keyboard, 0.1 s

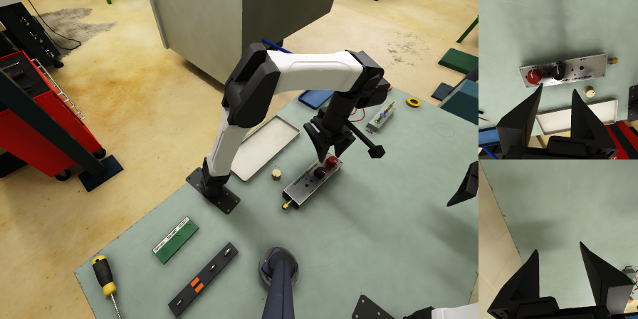R 580 508 169, -2 100 8, -78 -6 62, 75. L 266 498 333, 0 100 -7, -94 -2 -35, 54. Camera 632, 0 84 55, 100 0 0

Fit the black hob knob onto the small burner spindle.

L> a1 r7
